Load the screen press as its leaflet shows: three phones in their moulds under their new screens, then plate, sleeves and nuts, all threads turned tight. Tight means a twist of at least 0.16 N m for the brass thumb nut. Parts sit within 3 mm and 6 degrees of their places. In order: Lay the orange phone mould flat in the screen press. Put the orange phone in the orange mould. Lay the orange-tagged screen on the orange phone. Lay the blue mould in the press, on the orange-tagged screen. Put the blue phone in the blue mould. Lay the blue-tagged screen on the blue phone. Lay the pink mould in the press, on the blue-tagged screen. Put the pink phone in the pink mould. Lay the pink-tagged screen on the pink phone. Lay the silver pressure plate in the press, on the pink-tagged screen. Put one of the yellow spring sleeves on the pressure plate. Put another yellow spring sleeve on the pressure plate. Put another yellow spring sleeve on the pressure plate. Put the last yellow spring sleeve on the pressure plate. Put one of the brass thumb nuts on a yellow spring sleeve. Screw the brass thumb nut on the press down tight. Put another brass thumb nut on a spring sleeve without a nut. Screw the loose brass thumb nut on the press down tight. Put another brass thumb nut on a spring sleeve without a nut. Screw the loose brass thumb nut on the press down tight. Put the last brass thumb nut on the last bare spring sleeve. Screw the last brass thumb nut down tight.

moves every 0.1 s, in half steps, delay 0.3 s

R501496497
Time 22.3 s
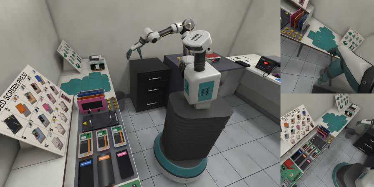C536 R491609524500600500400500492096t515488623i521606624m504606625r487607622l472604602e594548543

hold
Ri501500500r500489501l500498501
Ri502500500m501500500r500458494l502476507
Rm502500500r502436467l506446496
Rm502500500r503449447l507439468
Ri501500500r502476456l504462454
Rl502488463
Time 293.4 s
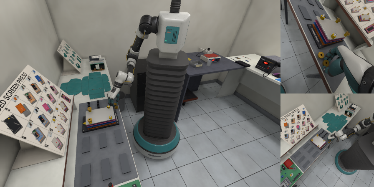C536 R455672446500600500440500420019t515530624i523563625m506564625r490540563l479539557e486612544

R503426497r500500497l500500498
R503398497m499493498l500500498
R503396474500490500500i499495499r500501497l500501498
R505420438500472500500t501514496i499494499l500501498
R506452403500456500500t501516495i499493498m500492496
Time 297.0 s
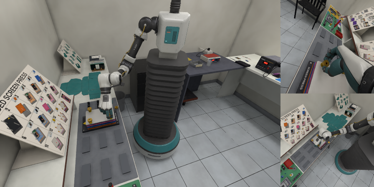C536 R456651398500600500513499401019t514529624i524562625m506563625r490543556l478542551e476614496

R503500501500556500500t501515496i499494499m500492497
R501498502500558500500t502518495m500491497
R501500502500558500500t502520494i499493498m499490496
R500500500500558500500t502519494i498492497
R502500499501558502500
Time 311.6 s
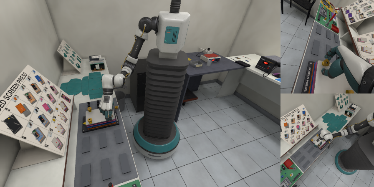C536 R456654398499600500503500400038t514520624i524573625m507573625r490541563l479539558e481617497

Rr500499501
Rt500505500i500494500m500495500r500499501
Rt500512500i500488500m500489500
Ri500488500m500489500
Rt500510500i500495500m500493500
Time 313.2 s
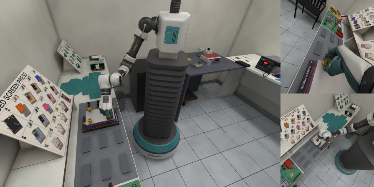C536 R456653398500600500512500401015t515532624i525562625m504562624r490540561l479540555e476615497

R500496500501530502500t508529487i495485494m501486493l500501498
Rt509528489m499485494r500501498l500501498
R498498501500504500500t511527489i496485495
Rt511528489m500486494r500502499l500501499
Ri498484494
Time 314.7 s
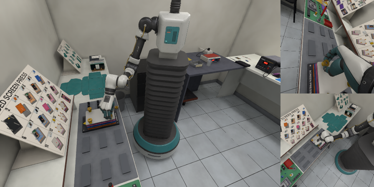C536 R456653398500600499475500403017t512531624i524562625m506563625r490543556l478542551e486619497

R503498501500488500500t500499500i500501500m500501500
R503498501500478500500t500497500i500503500m501503500
R503498501501470502500t500495500i500505500m500505500
R503498501501456502500t502489500i500510499m500511500r500498504l501498503
R503496501500446500500t503492501m500510500l500499503
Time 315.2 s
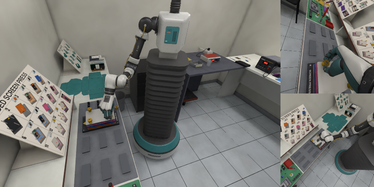C536 R456653398500600499480499402020t511529624i524564626m506564625r490543556l478542551e485619497

R500496500499460498500i500505500m500505500r500498507l501498506
Rr500500504l500499504
Rr500500503
Rt501501500m500499500r500500502l500500502
hold
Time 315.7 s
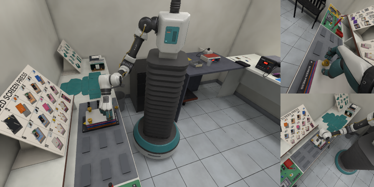C536 R456654398500600500514500401040t514520625i524574625m506575625r490541561l478540555e477615497

R503496501t501513500i500487500m500488500r500499503l501500502
Rm500488500
R503496501501500502500t500512500i499488500m500488500
Rt501508497i499496498m500497498r499500500
Rt502522492i498490496m499491495r500500497l500500498
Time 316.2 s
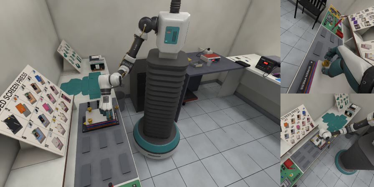C536 R456653398500600499514499401027t515526625i524568626m506568626r490540565l479539559e476615497

Rt504533485i497485494m499485492
Rt504533485i497484494r500500497l501500497
Rt504534484i497483493m500484492r500500497
R502496499500510500500i497482493r500500497l501500498
R502496499500528500500t504533484m500483492r500500497l500500498
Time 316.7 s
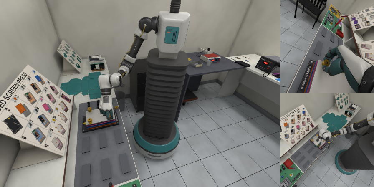C536 R456654398500600500514500401017t515532624i524563625m505564625r490540563l479540557e477615497

R502496499500542500500r500500497l500500498
R500496500500548500500
R500496500500538500500i497484493r500501498l500501498
hold
R496494500499508503500t511532485i497486494m499483492r499501498l500501498
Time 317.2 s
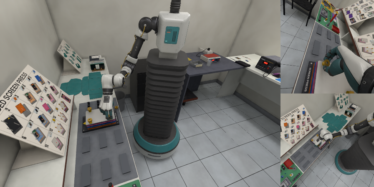C536 R457654398500600500494500400016t512532624i524562625m506564625r491540559l479540554e480617497

hold
Rt513532485r499501499l500501499
hold
R497494499501508502500t513533484i496484494m500483492r500502499l500501499
R497494499501514502500
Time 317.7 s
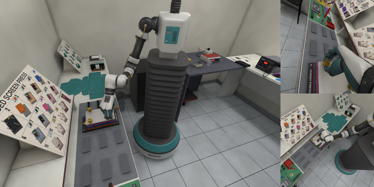C536 R457654398500600499481499402015t510533623i525561624m505565625r490541557l479541552e485618497

R497494499500514500500
hold
hold
hold
R497494499501496502500t512528488i496486495m499486494
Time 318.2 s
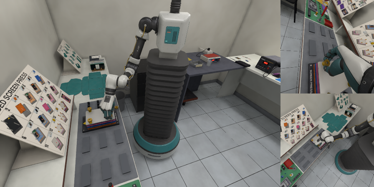C536 R457654398501600500475500403016t511532623i525562625m506565625r490543556l478542551e486619497

R500494500501488502500t505512496i498494498m500494498
R499494498501478502500t500499500i500501500m500501500
R499496498500468500500t500497500i500503500m501503500
R500496500500454500500t500496500i500505500m500505500
R501496502500446500500t501490500i500511500m500511500r500500503l500498503
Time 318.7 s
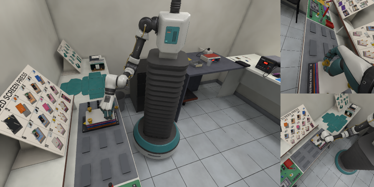C536 R457654398500600500480500402017t512532623i525562625m505565625r490543556l478542551e485619497

R501496502500460500500t502489500i499509500m500507500r500499504l500499503
Rt503493500i499505500m500503500r500498507l501498506
Rt502498500l500500504
Rt501501501r500500504l500500503
Rr500500502l500500502
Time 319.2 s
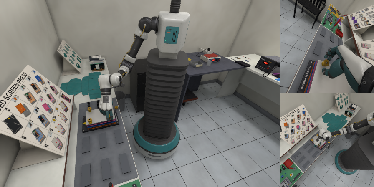C536 R456653398500600500514500401039t513520624i525573625m506575625r490542559l478541553e477615497

Rt501512500i499489500m500489500r500500503l501499503
Rt501512500r500499502
Rt500512500i500489500m500489500
Rt500504499i500499500m500499500
Rt502517494i499494498m500494497r500500498l500500498
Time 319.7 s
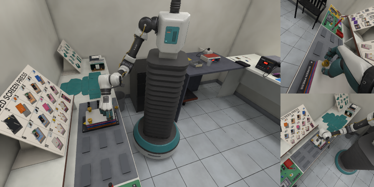C536 R456653398500600500514500401028t515525624i524568625m506568625r490541565l478539559e476615497

Rt504530487i498488495m500487493r500500497
Rt504535483i497484493m499483491l501500497
Rt504533484r500500497l501501497
Rt504534484i497482494m499481492r500500497
Rl500500498
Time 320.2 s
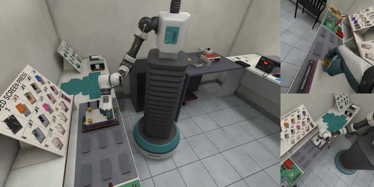C536 R456654398500600500514500401017t516532624i524563625m506565625r490540564l479539558e476615497

R501496497500510500500i498482493r500500497l500500498
R502496499500528500500
R502496499501542502500i497482493m502484493r500501497l500501498
R502496499501548502500
R500496500500540500500
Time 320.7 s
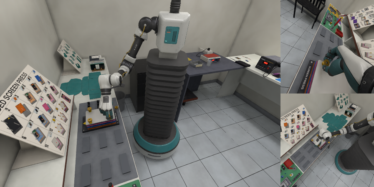C536 R456654398501600500509500400015t516532624i525562625m504562624r490540560l479540554e477615497

Ri496484494r500501498l500501498
Rt508532485i496486494m499484492
Rt509530487i495486495
Ri495487495m498484493r499502499
R500496500501504502500t510529488m498485493
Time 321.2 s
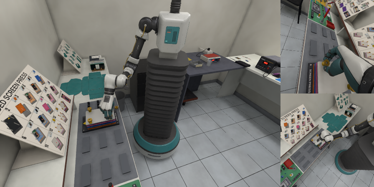C536 R457653398501600500481500402015t511532623i526561625m507564625r490541557l478541552e484618497

R500496500501518502500
R498496501501532502500
R497496499501528502500t512530487i497485495m501484493
hold
Rt514531486i496486494
hold
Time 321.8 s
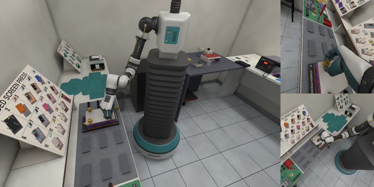C536 R457653398500600500469500405016t510532623i524562625m505564625r490543556l478542551e487619496

Rt514530487
R498496501500512500500t514529488i496486495m499485494
R499498503500534500500t514531486i497484494m498484493
R503498501500538500500t512532485m498486493
R506498499501524502500i497482493m499487494
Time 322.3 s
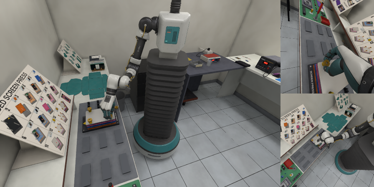C536 R456653398500600500466500406017t512532624i524563625m507564625r490543556l478542551e489620496

R506496499
Rt513531486i496480493m500491496
Rt513532485i497479492m500490495
hold
Rm500491496
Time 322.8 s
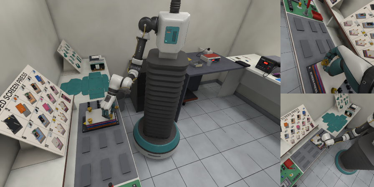C536 R456653399499600500449500414015t513533623i524564625m505560624r490543556l478542551e493620494

Rt513531486
hold
Rt513530487m501493497
R507496497499500498500t511524491i496483494m501495498
R507496497499496498500t504509497i498494498m500498499
R509496496499492498500t500499500i500501500m499501500
R509496496500488500500t500497500i500503500m499503500
R507496497500486500500t501496500i500505500m500505500
R507496497499486498500t502489500i500511500m501513501r500499502l500499501
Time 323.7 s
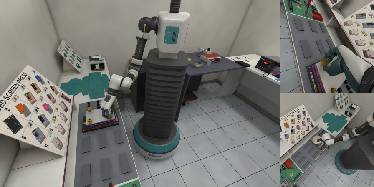C536 R456653399499600500450500413015t514532624i525565625m505559624r490543556l478542551e493620494

R506496499502486499500t502488500i499507500m501514501r500498506l501498505
R503480507502494499500t502492500i499503500m501509501r500498504l500498504
R503460516500504500500t500498501i498499500m501502501r501497504l501498504
R504462547500522500500t500501501i499499500r500499505l501499504
R506480579500538500500t500502500l501500504
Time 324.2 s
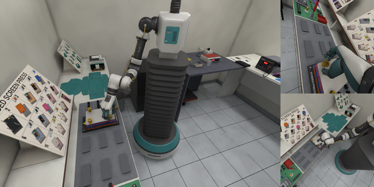C536 R457653398500600500459500409040t515520624i525575625m505574625r490541559l478540554e491620495

R509496606500552500500
R509498615500558500500r500500502
R508502617500560500500r500500501
R508512613500558500500
R506546590502550499500
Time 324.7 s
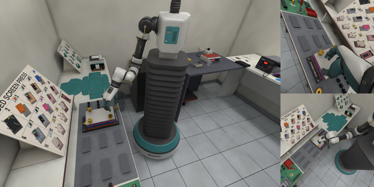C536 R458648415500600500436500423038t515520624i524574625m506573625r490540565l479539559e493622505

R505578559502540499500
R503586530503526501500
R503566512503516501500
R502536504
hold
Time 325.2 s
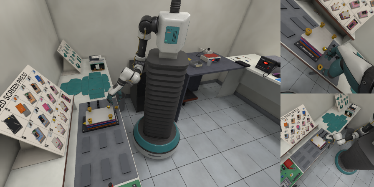C536 R459658437500600499410500457038t515520624i524574625m506573625r490540566l479539559e502622523

R502500499500500500500
hold
hold
R502498499
hold
R501500497
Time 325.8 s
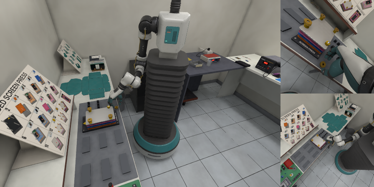C536 R459665438500600500408500461038t515520624i524574625m506573625r490540566l479539559e505623524

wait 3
R502512499
R501524502
R502532504
R503526501
R502514499
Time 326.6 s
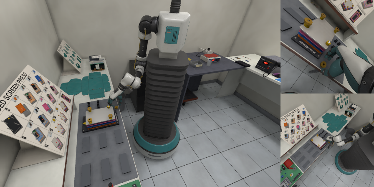C536 R459667437500600500408500461038t515520624i524574625m506573625r490540566l479539559e505623524

hold
hold
hold
Rt500511500i500488500m500488500
hold
Rt500511501i500488500m500488500
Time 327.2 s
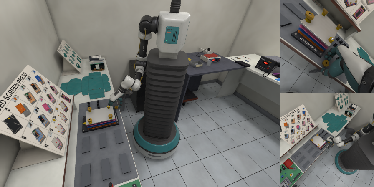C536 R459671438500600500408500461038t515520624i524573625m506573625r490540566l479539559e506623524

Rt500498500
Rt500506498i499496498m500497498r500500499
Rt501516494i498493497m500494496r500500497l500500498
R504500498t502524492i498492497m499493496
Rt502521493i498491497r500500497l501500497
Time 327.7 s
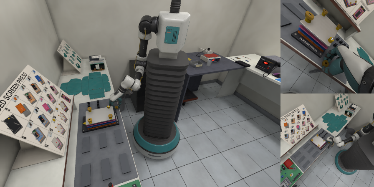C536 R459671438500600500408500461021t515526625i524562626m506562626r490540566l479539559e506622524

R502496499t503521494i498489497m499491497r500500497
R502490499l501501498
R501472497i499488496r500500497l500501498
R501450497
R500420496t501519493r500501497l500500498
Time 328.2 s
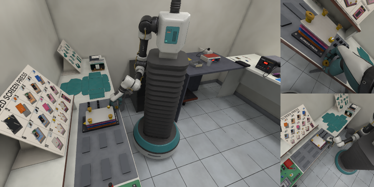C536 R459671438500600500408500461018t515530624i523563626m505562625r490540562l479539556e506623524

R500392496500496500500
R498394490500484500500t502520493r500501498l500501498
R492426484500464500500
R487464477500446500500
R485486476500440500500r500501499l500501499
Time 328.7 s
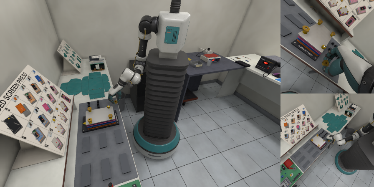C536 R459654437500600500409500459017t515530624i524563625m505561625r490541558l479540553e504622523

R484494474500438500500
R486496474500438500500
R486496474500438500500r499501499
R486496475500438500500
R486496474500438500500
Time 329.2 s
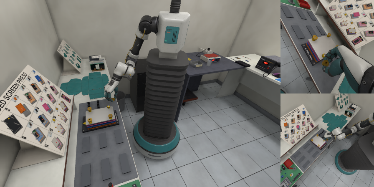C536 R455647432500600500437500423017t515530624i524563625m505561625r490542557l478542551e484617528

R484498474499438498500
R485498476497442499500
R485496478498446501500
R491500480500456500500
R493506485500470500500
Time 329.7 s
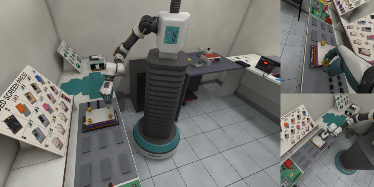C536 R451647426500600501485501401017t515530624i524563625m505561625r490542556l478542551e460602530

R498510492500484500500
hold
R502500499499498498500
hold
R502498499500500500500
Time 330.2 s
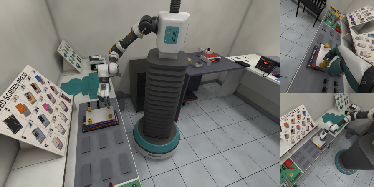C536 R448649422500600500514500401017t515530624i524563625m505561625r489542556l478542551e453596526

hold
R504496498
hold
R500502500
R500506500
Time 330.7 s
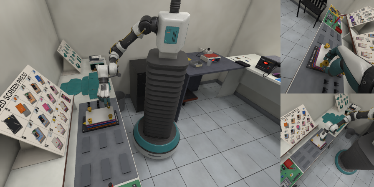C536 R448649422500600500514500401017t515530624i524563625m505561625r489542556l478542551e453596526

R500508500
R502508499
hold
hold
hold
